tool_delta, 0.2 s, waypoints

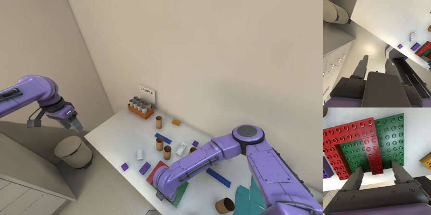R 15 689 125, 0 100 0, 80 0 -60, 83. L -398 411 313, 0 100 0, 97 0 -24, 51. Base. Camera 717, 0 68 74, 100 0 0

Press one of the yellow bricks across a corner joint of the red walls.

R532502461500498534500 L500500500500500500499 B500500500
